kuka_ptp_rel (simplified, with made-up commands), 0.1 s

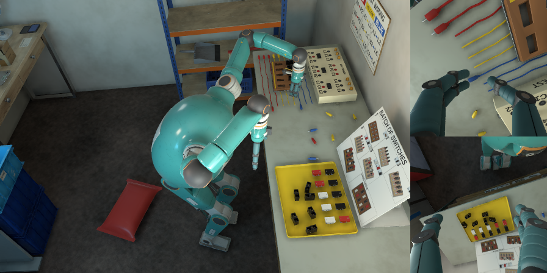R joints 8 139 67 105 -35 104 152, 319 -190 1153, 0 0 -100, 0 100 0, 126, tips 0 -75 146, 12 74 147, -12 74 147. L joints 132 116 -101 116 -77 87 100, 399 441 909, 0 0 -100, 27 96 0, 32, tips 0 25 145, 12 -24 146, -12 -24 146. Torso joints 369. Base. Camera 484 -1022 2188, -28 62 -74, 95 28 -12

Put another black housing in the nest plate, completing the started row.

L: PTP_REL {A1 -0.40, A2 -3.43, A3 1.20, A4 1.55, A5 0.61, A6 -0.98, A7 0.49}
L: GRIP(31.6)
